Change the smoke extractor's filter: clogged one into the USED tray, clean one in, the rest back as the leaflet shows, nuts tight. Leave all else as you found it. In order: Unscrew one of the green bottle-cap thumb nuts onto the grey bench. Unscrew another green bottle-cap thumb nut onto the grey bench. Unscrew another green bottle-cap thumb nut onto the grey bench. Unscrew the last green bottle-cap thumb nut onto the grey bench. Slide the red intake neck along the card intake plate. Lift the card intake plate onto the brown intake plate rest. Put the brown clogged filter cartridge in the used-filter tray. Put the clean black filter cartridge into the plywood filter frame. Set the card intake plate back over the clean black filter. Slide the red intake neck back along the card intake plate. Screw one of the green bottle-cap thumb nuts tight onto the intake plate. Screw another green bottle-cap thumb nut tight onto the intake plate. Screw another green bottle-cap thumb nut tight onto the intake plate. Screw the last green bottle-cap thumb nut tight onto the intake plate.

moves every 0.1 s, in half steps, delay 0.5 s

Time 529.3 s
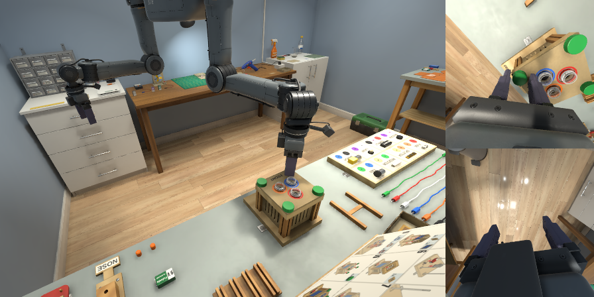C533 R338601479500600500424500565094e409553534 L548610383499600500493500400039e497553453

L501500498500382500500
L502500501500382500500
L502498501500382500500
L500500500500384500500
L501500498500384500500
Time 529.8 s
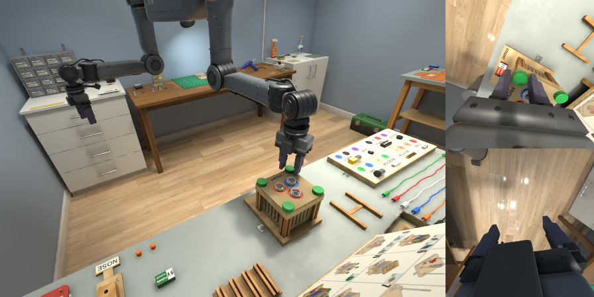C533 R337601479500600500424500565094e409553534 L548610383500600500587500450039e498553457

L500500500500382500500
L500500500500382500500
L500500500500384500500
L500500500500384500500
L500500500502382501500
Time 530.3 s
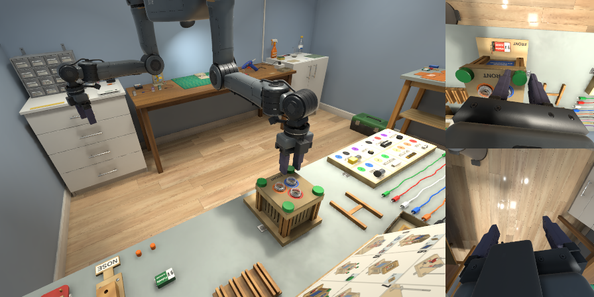C533 R337601479500600500424500565094e409553534 L549610383500600500583500556039e500553459

L500500500502382501500
L500498500500384500500
L500500500500384500500
L500500500500382500500
L500500500500382500500e519498489
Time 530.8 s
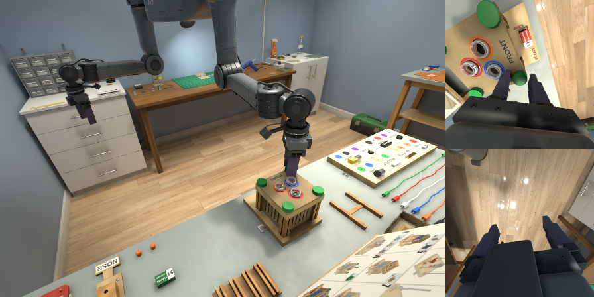C533 R337601479500600500424500565094e409553534 L548610383500600500485500599039e505553458

L500500500500384500500e506498496
L500500500500384500500e502500501
L500500500500384500500e502500501
L500500500500392500480e502500501
L500500500500432500500
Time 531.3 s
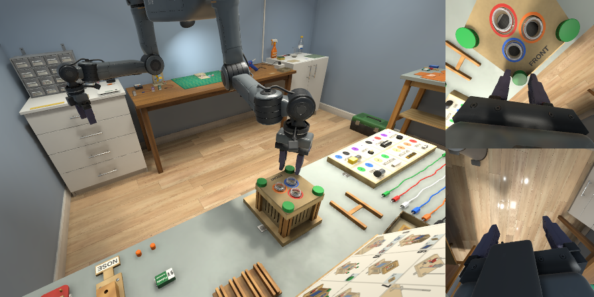C533 R338601478500600500424500565094e409553534 L549610383500600500405500530039e511552454

L500500500500476500500
hold
hold
hold
hold
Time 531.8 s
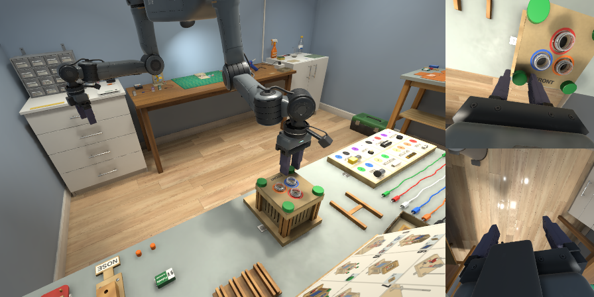C533 R337601479500600500424500565094e409553534 L548610383500600500420500440039e511552454

hold
L500500500500550500500
L500500500500600500500
L500500500500616500500
L500500500500618500500
L500500500500618500500
